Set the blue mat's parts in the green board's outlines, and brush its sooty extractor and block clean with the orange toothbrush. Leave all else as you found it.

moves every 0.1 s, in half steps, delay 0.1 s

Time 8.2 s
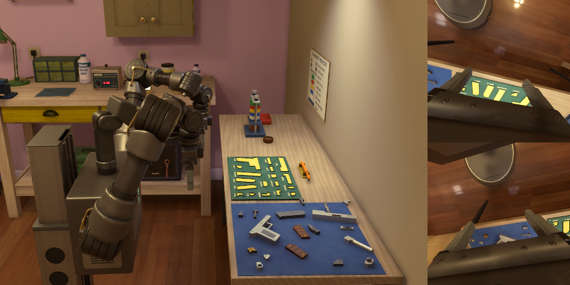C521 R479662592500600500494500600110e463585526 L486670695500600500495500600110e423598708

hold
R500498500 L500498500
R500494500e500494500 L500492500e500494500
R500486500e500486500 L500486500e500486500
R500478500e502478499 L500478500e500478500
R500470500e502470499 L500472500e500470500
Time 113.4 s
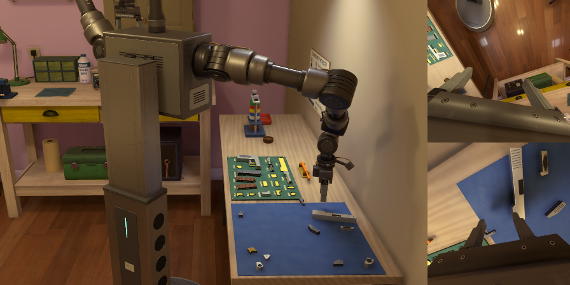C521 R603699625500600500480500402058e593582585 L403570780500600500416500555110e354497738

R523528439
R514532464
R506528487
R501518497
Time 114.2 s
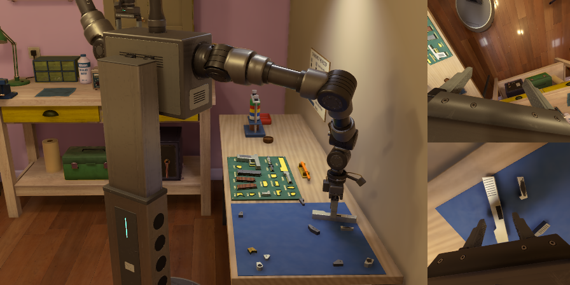C521 R608705614500600500478500402058e592583584 L403570780500600500416500555110e354497738

R500516500
R500526500
R500530500
R500524500
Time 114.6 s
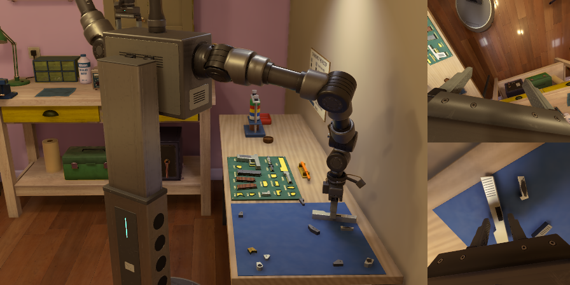C521 R608709614500600500477500403035e593586586 L403570780500600500416500555110e354497738

R500514500
hold
R500502500
hold
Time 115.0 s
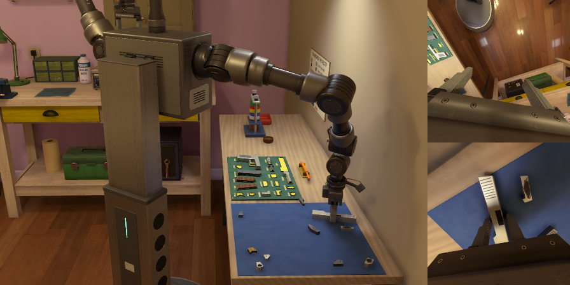C521 R608712614500600500477500403035e593587587 L403570780500600500416500555110e354497738

hold
R500500500500500500478
hold
hold
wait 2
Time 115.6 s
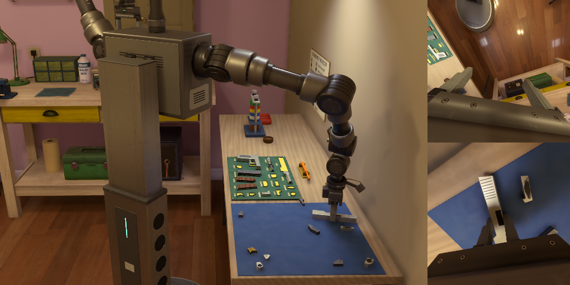C521 R608712614500600500477500403021e593587587 L403570780500600500416500555110e354497738

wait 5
R500498500
hold
R500490500
R498482501
R497464508500496500500
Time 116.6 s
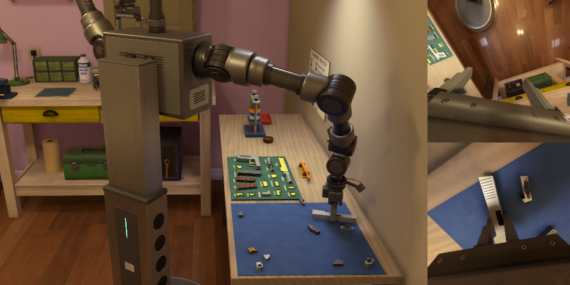C521 R608710614500600500477500403021e593586587 L403570780500600500416500555110e354497738

R494448524500490500500
R491440547500480500500
R485446571500470500500
R479460588500462500500
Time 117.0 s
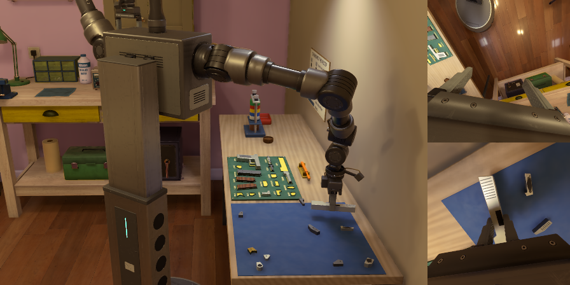C521 R606701621500600500488500401021e593582585 L403570780500600500416500555110e354497738

R478474597500460500500
R477486599500458500500e521516558
R478494601500458500500
R479498599500458500500
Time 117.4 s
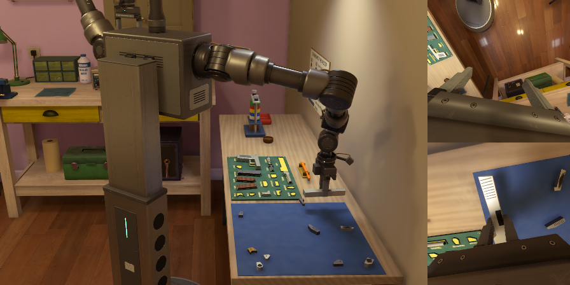C521 R601697642500600500519500402021e596585595 L403570780500600500416500555110e354497738

R477498599500458500500
R477498599500458500500
R477498599500458500500
R477498599500458500500
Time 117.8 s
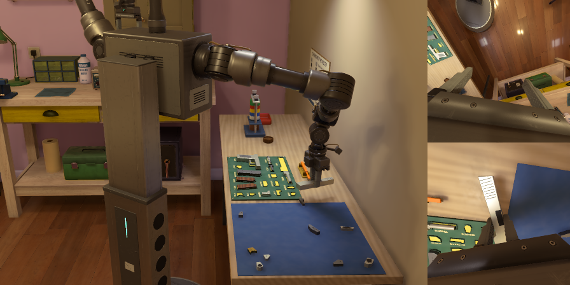C521 R597697658500600499542500409021e599590610 L403570780500600500416500555110e354497738

R478498601502458499500
R477498599500458500500e503510594
R476498598500458500500
R479496599500458500500
